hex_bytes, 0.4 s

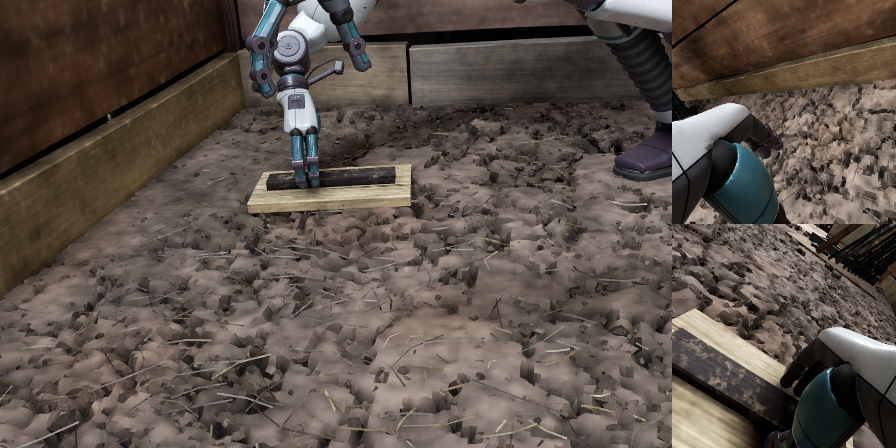R -98 535 1507, 4 100 -4, -4 -4 -100, 58, tips 20 26 153, 29 105 155, 5 104 154. L -48 212 984, 0 100 0, 86 0 50, 119, tips 21 14 152, 30 -130 154, 6 -130 154. Camera 584, -4 40 92, 100 9 0

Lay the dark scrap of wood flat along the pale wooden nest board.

81580566A80080080056D80C723803801888800800886801800800800800800800000800800800800800800800800800
